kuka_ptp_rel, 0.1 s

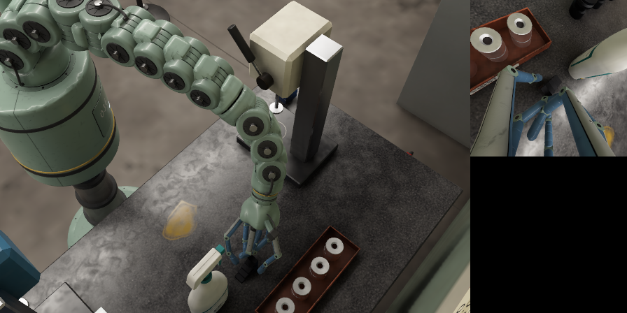R joints 15 31 6 8 -36 19 -142, 506 -393 33, -18 -47 -87, -75 64 -19, 52, tips 0 -32 192, -37 12 116, 19 26 191, -19 26 191, 30 10 152. Torso joints 370. Camera 470 -792 1180, 1 53 -85, 100 -4 -1

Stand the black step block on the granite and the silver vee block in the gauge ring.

GRIP(52.4)
